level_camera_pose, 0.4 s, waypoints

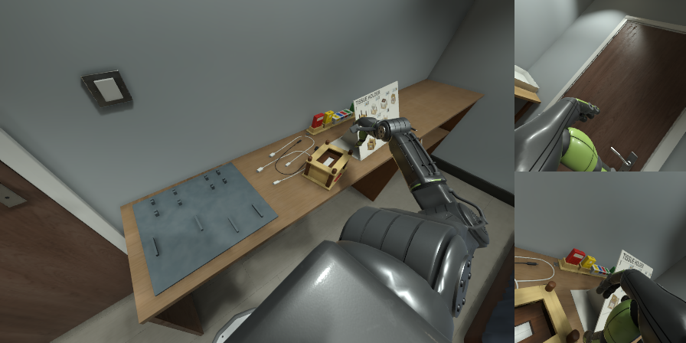R 417 449 646, 5 93 36, 9 -36 93, 60, tips 15 10 124, 23 84 126, 6 85 125, -10 40 67, -22 39 60. L -487 245 -182, -24 0 97, 92 33 23, 96, tips 15 12 123, 21 -106 124, 4 -106 125, -13 -107 122, -28 -104 102. Base. Head -40 45. Camera 633, 0 71 70, 100 0 0
R604612412505593536509464593060t500500500i500500500m500500500r500500500l500500500 L378561204476500597592533523096t500500500i500500500m500500500r500500500l500500500 B500500500 E500500

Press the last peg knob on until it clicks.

R601610415528591532489471595042t500513500i500490500m500491500r500500499l501500499 L378561205476500597592533523096
